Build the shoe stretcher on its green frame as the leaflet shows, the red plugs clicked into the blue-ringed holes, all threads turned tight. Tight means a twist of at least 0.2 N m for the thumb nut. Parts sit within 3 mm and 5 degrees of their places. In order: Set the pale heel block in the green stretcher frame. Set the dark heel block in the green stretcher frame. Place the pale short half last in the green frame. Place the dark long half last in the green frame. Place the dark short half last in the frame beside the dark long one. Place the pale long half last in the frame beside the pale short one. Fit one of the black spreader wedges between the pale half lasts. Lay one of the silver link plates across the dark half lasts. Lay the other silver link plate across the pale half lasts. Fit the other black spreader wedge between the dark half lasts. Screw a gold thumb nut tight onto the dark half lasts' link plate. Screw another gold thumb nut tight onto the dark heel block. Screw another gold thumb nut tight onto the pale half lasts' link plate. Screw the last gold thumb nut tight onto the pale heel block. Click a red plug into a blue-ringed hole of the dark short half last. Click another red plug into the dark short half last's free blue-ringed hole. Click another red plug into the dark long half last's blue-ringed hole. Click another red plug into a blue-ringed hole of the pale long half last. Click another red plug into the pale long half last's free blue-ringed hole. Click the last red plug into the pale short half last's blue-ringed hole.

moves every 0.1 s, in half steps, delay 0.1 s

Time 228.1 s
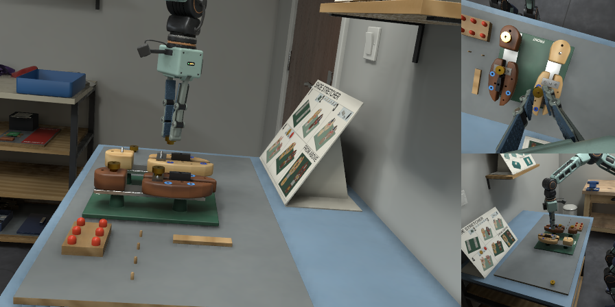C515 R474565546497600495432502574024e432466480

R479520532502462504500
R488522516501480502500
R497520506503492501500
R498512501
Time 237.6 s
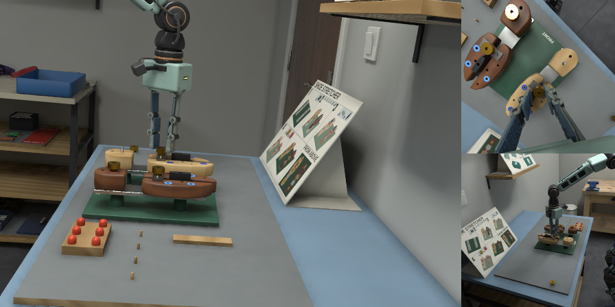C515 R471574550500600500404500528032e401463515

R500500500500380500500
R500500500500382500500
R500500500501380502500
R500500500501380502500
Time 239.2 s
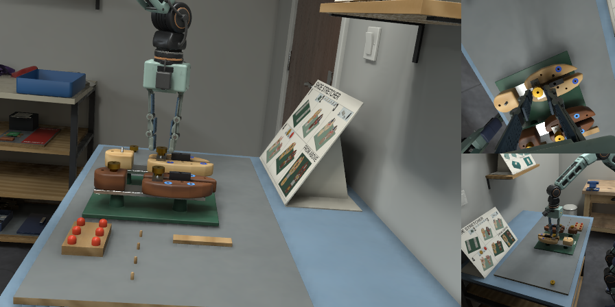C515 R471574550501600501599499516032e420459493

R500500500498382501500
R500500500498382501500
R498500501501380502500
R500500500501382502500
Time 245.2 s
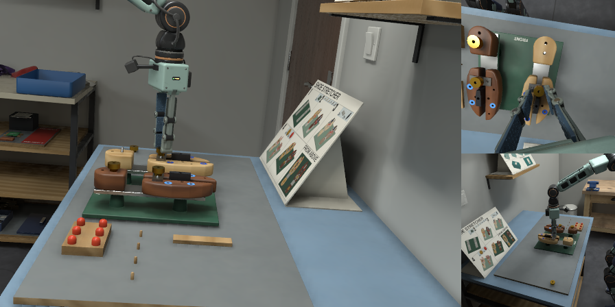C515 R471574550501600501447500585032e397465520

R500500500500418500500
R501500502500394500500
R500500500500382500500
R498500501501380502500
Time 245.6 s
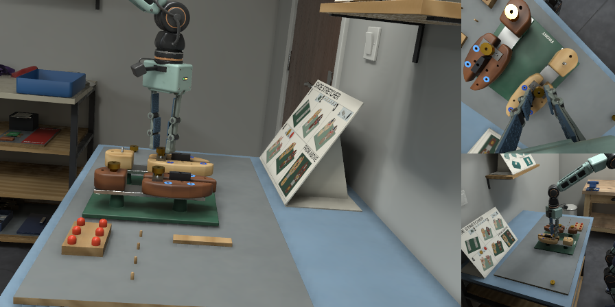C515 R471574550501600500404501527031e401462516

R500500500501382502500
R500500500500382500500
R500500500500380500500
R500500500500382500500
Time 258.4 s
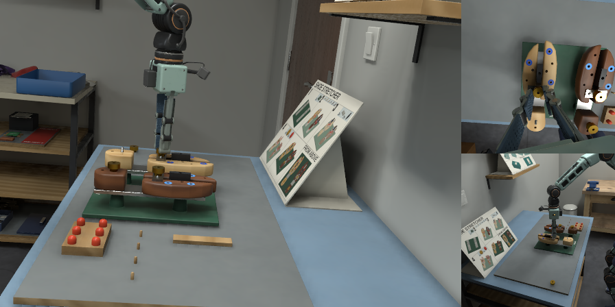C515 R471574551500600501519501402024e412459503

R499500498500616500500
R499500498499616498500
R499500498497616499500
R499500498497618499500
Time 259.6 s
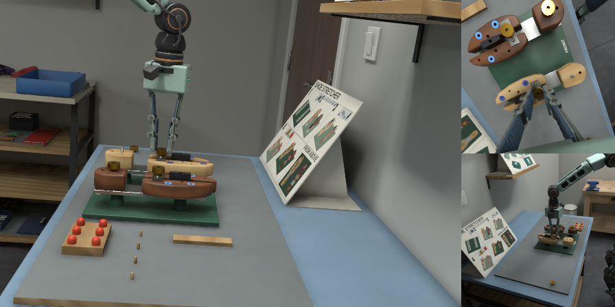C515 R470574550500600500401500515024e402462515

R503500501500514500500
R503500501500512500500
R503500501502512499500
R503500501501512497500
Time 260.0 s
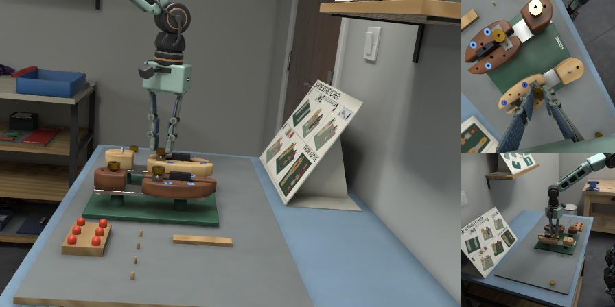C515 R470574550500600500403500524024e402463515

R503500501499510498500
R503500501500510500500
R503500501500512500500
R503500501502512499500
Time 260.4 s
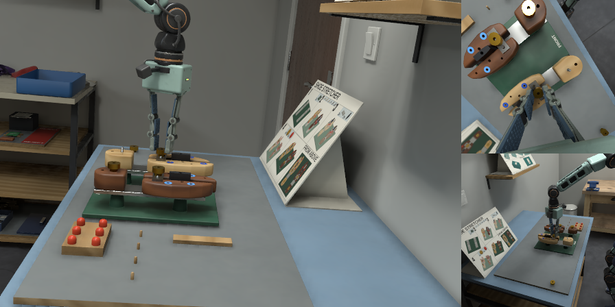C515 R470574550500600500405500532024e401463516

R503500501501512497500
R503500501499512498500
R503500501500512500500
R500500500500498500500
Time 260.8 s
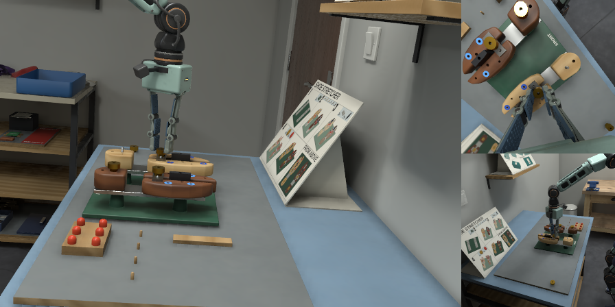C515 R470574550500600500408500539024e401463516

hold
hold
hold
hold
R500500500500498500510
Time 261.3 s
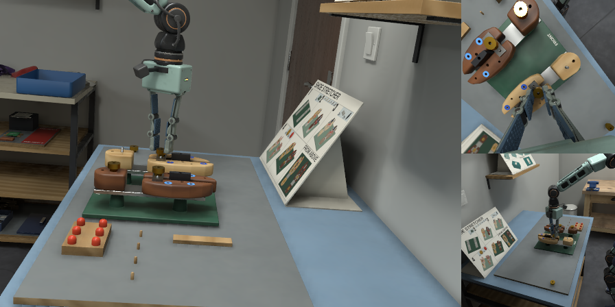C515 R470574550500600500407500538024e401463516

R500500500500498500509
hold
hold
hold
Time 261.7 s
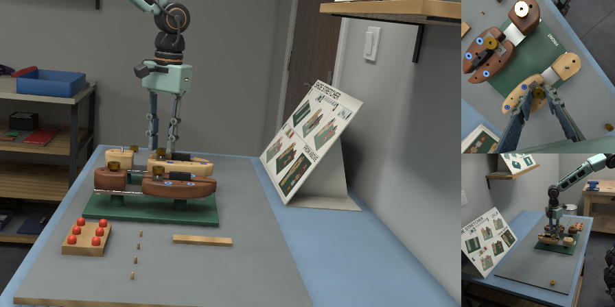C515 R470574550500600500407500537033e401463516

hold
R500488500
R500478500
R500472500502500499500
R500476500
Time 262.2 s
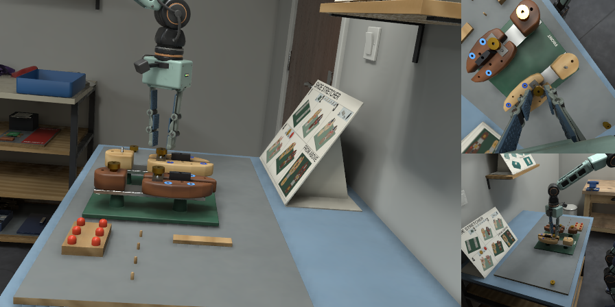C515 R470570550500600501407500537033e400461515

R500484500
hold
hold
hold
B500501500
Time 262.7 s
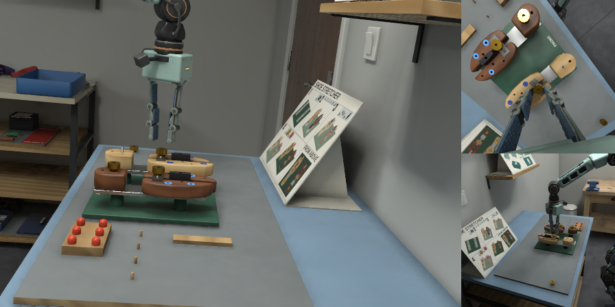C515 R470568550500600501407500537033e400460514

B500505500
B500511500
B500518500
B500523500
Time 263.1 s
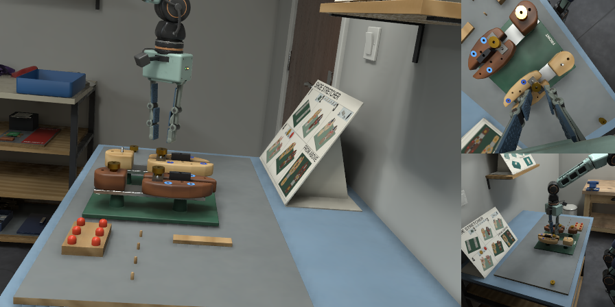C515 R470568554500600501407500537033e399460519

B500528500
B500531500
B500533500
B500535500
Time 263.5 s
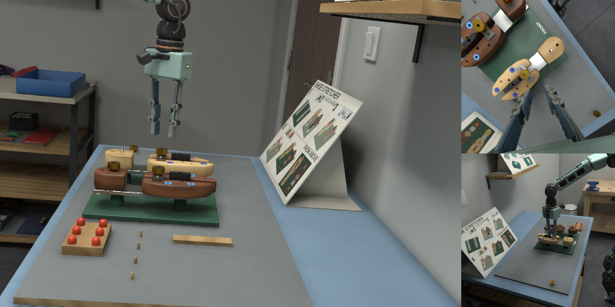C515 R469568568500600501407500537033e398460532

B500536500
B500535500
B500533500
B500530500
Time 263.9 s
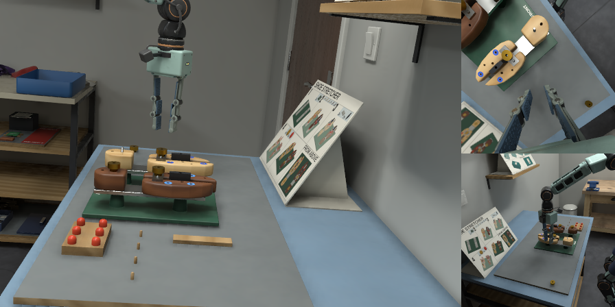C515 R468568583500600501407500537033e397460547

B500527500
B500522500
B500518500
B500512500
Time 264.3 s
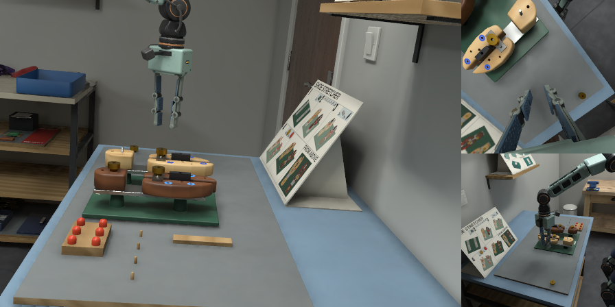C515 R467568593500600501407500537033e397460557

B500506500
hold
hold
hold
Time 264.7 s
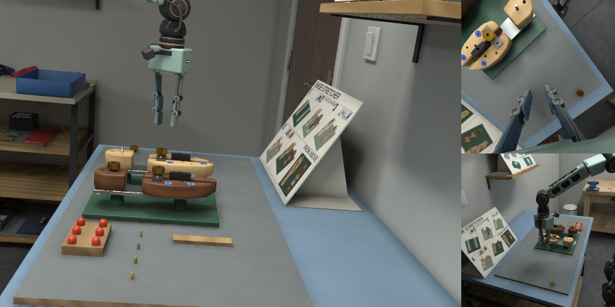C515 R467568594500600501407500537033e397460559

hold
R497502506500486500500
R491506512500470500500
R483512523500446500500
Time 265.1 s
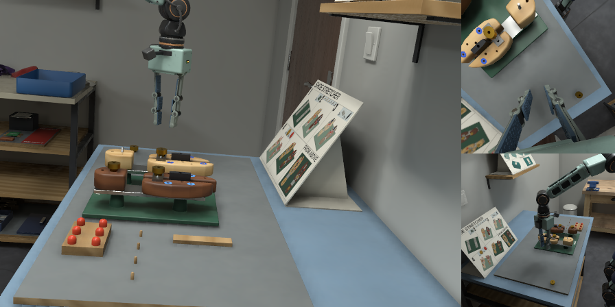C515 R466569596500600501404500526033e397460559

R477516533500422500500
R474520539500408500500
R470522541500400500503
R471520543500398500500
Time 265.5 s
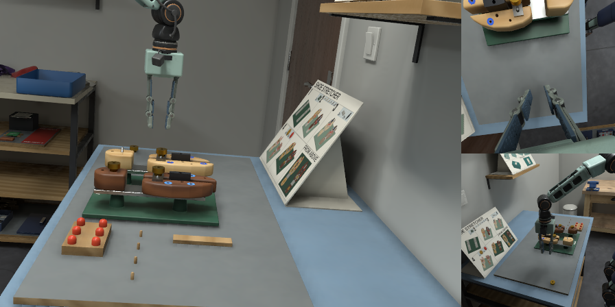C515 R461573604500600501408501462034e398461559

R469520544500398500500
R469520544500398500500
R471520543502398499500
R470522541500398500500
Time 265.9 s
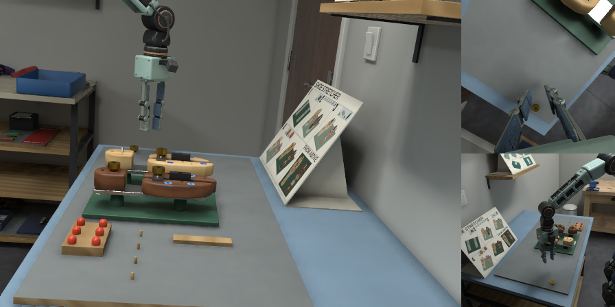C515 R454577613501600501461501408036e400463559

R468522542500398500500
R469522544501398502503
R472522540501402502500
R474522539500408500500
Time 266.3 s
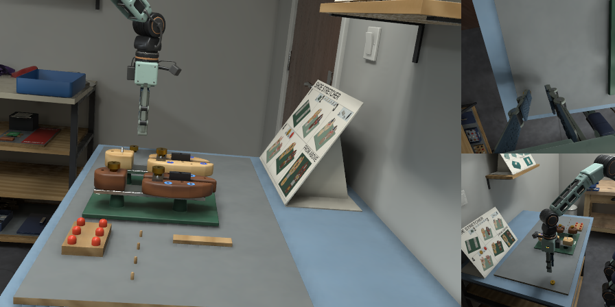C515 R447582622500600501536500407039e402468561

R475522534500418500500
R479520528500434500500
R486518521503452501500
R492516514503468501500
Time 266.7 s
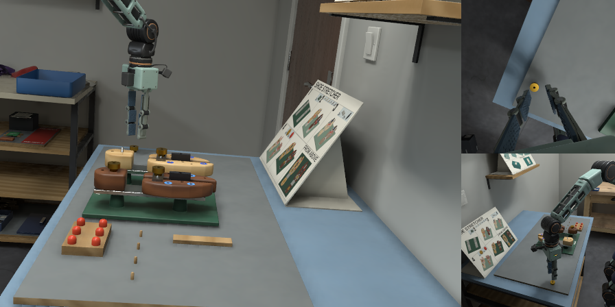C515 R443587628500600501577500436039e404473563

R497516506500484500500
R497512504500494500500
R498506501
R499504498
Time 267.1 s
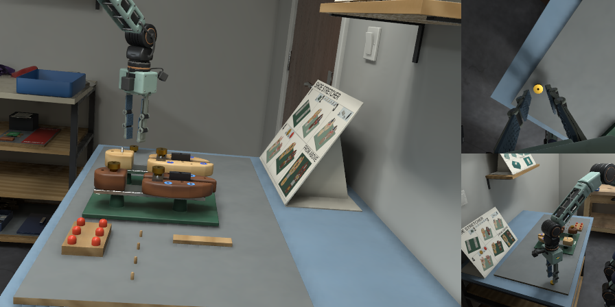C515 R442589629500600501582500442039e404475563

hold
hold
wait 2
R501510502
R501522502500500500496
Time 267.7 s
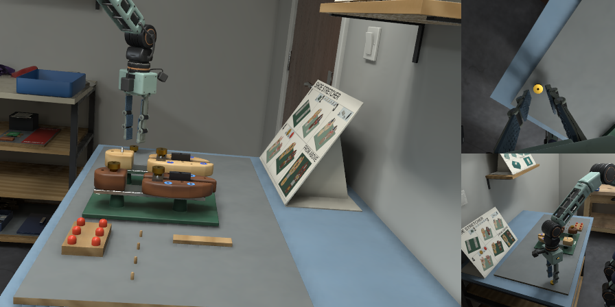C515 R442590629500600501581500442039e404475564

R500526500
R500520500
R500512500
R500506500
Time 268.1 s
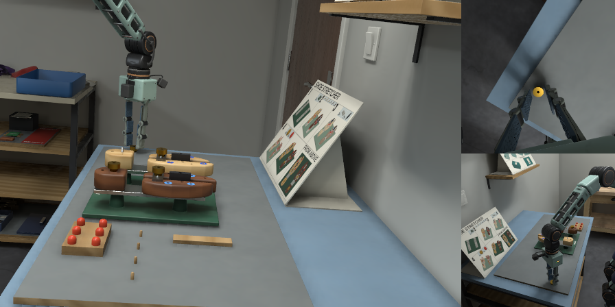C515 R442595629500600501581500442035e405478565

hold
R500500500500500500478
hold
hold
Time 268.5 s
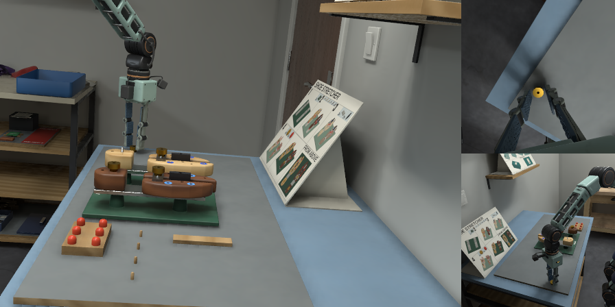C515 R442595629500600501581500442029e405478565

hold
hold
hold
hold
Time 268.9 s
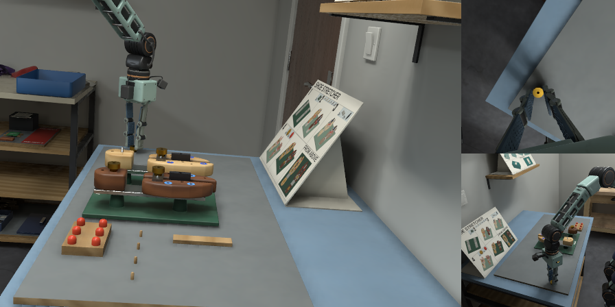C515 R442595629500600501581500442024e405478565

hold
R501490493500492500500
R501480481500480500500
R504470457500458500500
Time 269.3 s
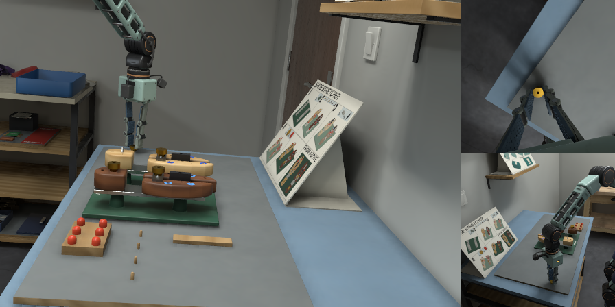C515 R442593628500600501585500448024e405476563

R506466435500434500500
R503464418501418502500
R504466411499408503500
R505468409498406501500
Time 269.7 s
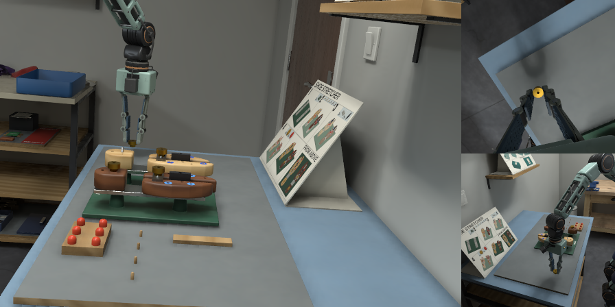C515 R443586611500600502600499503024e410462549

R505468409498406501500
R503468409498404501500
R506470410498404501500
R506472410498406501500
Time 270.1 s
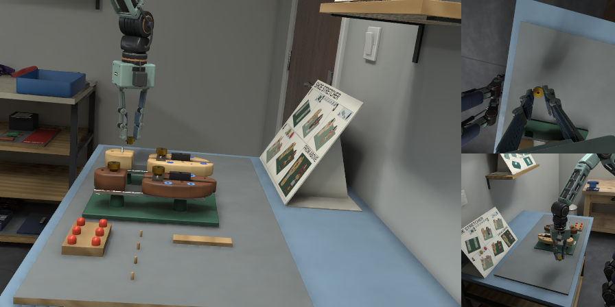C515 R445579591501600501573499568024e414452532

R506472410500406500500
R505472409500406500500
R505472409498406501500
R506474410498406501500
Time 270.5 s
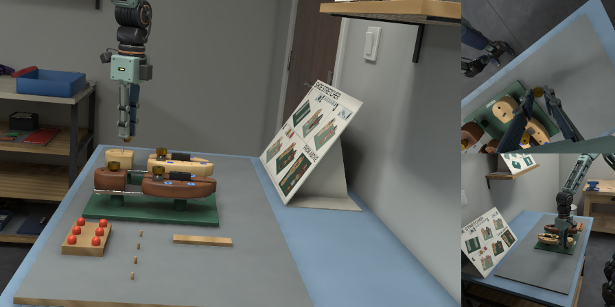C515 R446573571501600501511499599024e415445513

R505476413498408501500
R503480423499418503500
R504484436501432502500e490490444
R503492451500448500500e491492459
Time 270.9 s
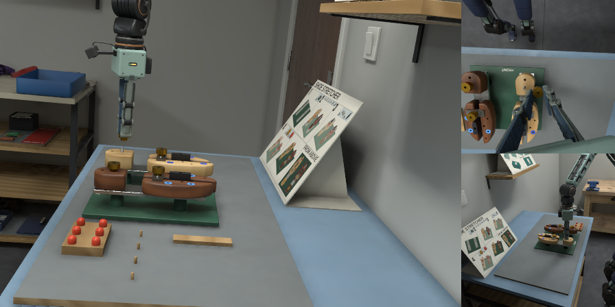C515 R448568554500600501452499588024e414441496

R500496463500460500500
R502504478500476500500
R501510490498488501500
R501508497
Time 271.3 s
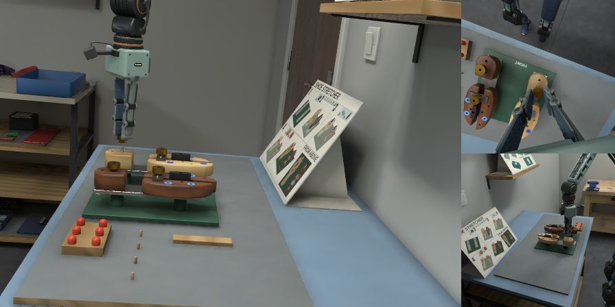C515 R448569549500600501435499576024e414442492

R500504500500498500500
hold
hold
R500500500
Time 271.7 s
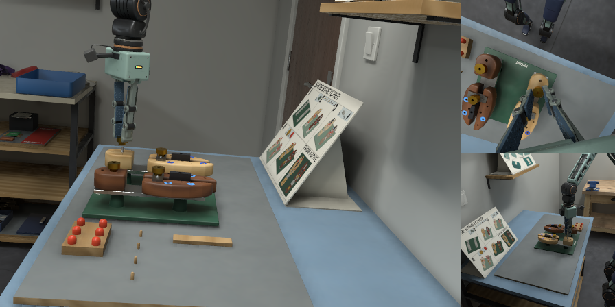C515 R448570549500600501434499575024e414442492

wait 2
R502502499
R502504499499500498500
R502506499
R500506500
R499508498
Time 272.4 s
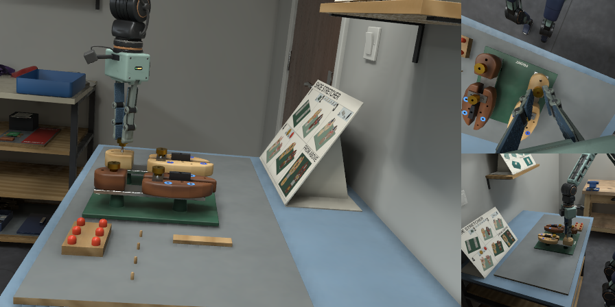C515 R448571549501600501434500575024e415442492

R499508498
R500510500
R500510500
R503508501
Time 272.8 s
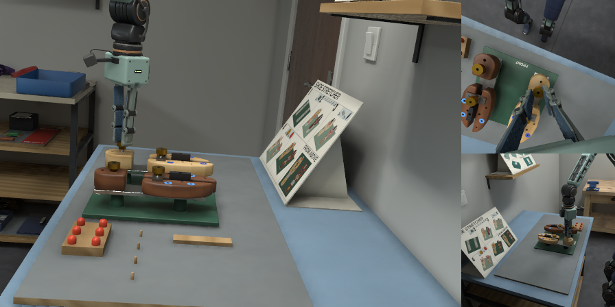C515 R448573548501600501434500575024e416443493

R500502500
R500500500
hold
hold
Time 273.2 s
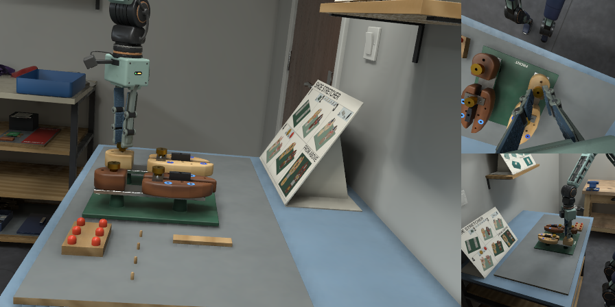C515 R448573548501600501434500575024e416443493

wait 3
R500500500500550500500
R500500500500600500500
R500500500500618500500
R500500500500618500500
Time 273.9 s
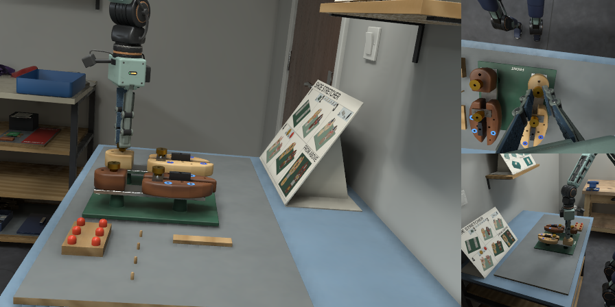C515 R448573548501600501476500597024e413440498

R500500500500620500500
R500500500500618500500
R500500500500620500500
R499500498500620500500
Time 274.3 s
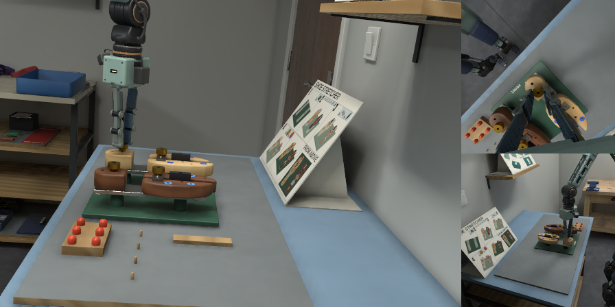C515 R448573549501600501561499579024e408437506

R499500498500618500500
R501500497500618500500
R501500497500618500500
R501500497500620500500
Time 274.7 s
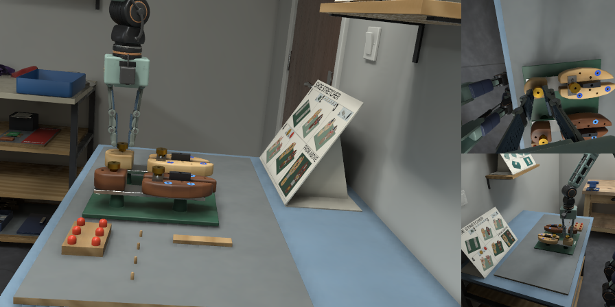C515 R448573549501600501600499502024e404436513

R501500497498620501500
R501500497498620501500
R501500497500618500500
R501500497500618500500
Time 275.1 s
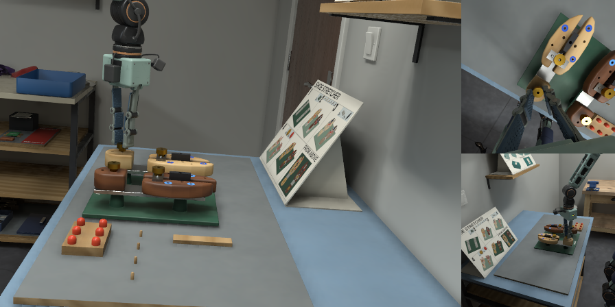C515 R448573549501600501564500423024e400435519

R501500497500620500500
R501500497500620500500
R501500497500618500500
R501500497500618500500
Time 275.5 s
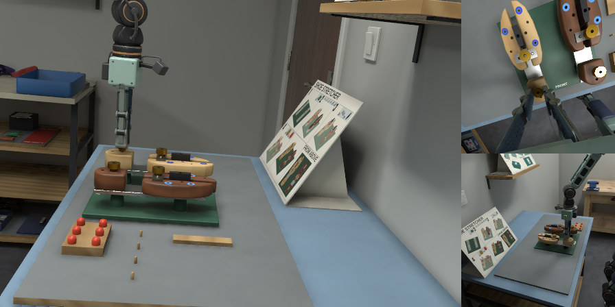C515 R448573549501600501480501402024e396436526

R501500497500620500500
R501500497500618500500
R501500497499618498500
R501500497499618498500
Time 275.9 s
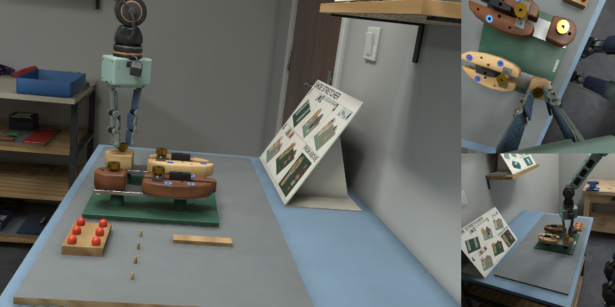C515 R448573549500600501411501455024e393437533

R501500497499618498500
R501500497499618498500
R503500496499620498500
R503500496499618498500
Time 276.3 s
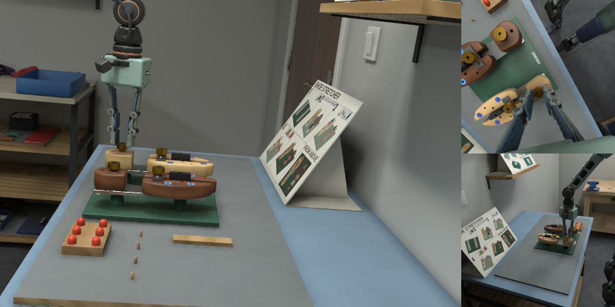C515 R448573549501600501409500541024e389439541

R503500496499618498500
R503500496499610498500e478520544
R503500496499570498500
hold
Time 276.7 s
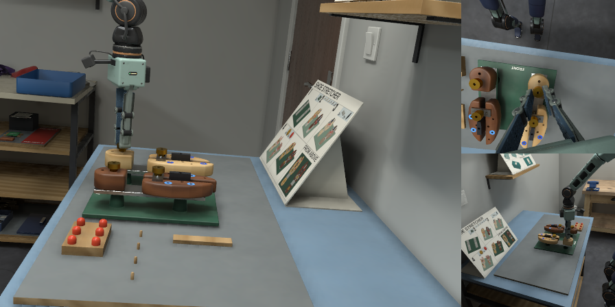C515 R448573549501600501469499595024e385442548

hold
hold
R500500500500500500500
hold
hold
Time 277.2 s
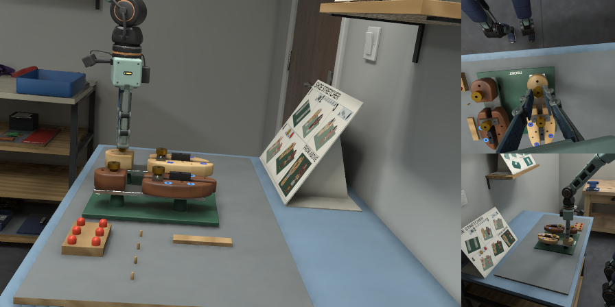C515 R448573549501600501474499597024e384442549

hold
R500500500500498500510
R500500500500498500507
R500500500500500500500
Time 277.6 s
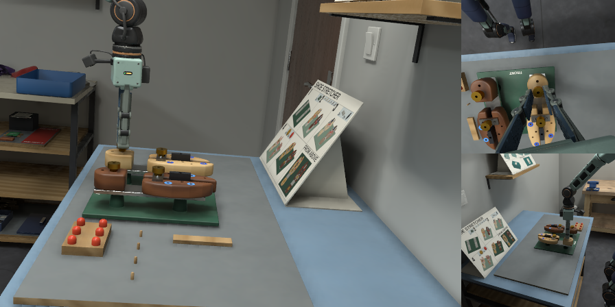C515 R448573549501600501473499596032e385442548

hold
R500500500500490500500
R501500497498466501500
R501500497498440501500
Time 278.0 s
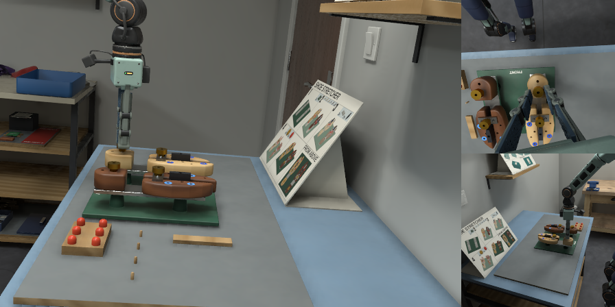C515 R448573549501600501463500593032e385442548

R502500499500410500500
R500500500500390500500
R499500498500382500500
R500500500500380500500
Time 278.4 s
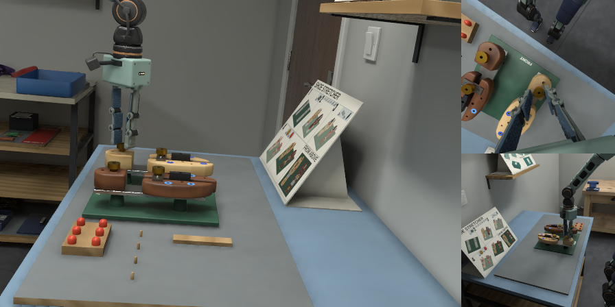C515 R448573548501600500409501541032e389439540

R500500500500380500500
R500500500500382500500
R500500500500382500500
R500500500500382500500
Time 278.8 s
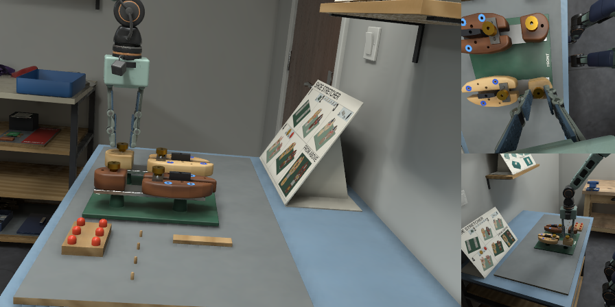C515 R449573548501600501411502454032e393436532

R500500500498382501500
R500500500498382501500
R500500500500382500500
R500500500501382502500
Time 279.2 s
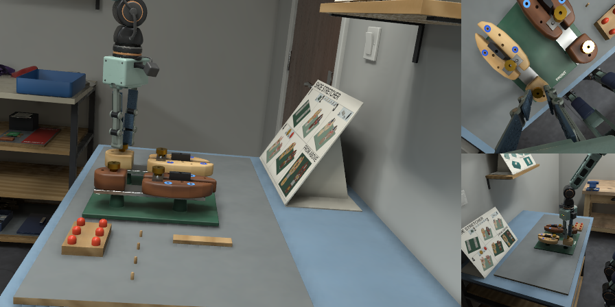C515 R449573548501600500480501402032e397435525

R498500501500380500500
R500500500500382500500
R500500500500382500500
R500500500500380500500
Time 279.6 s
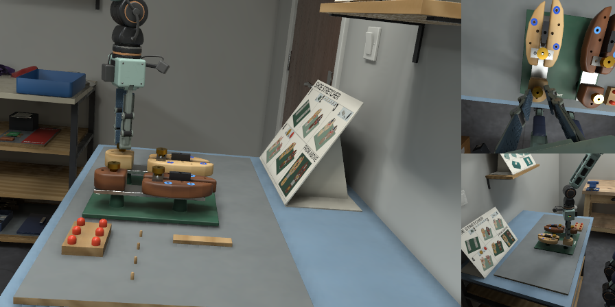C515 R449573548501600501564500423032e401435518

R500500500500380500500
R500500500500384500500
R500500500500384500500
R500500500498382501500
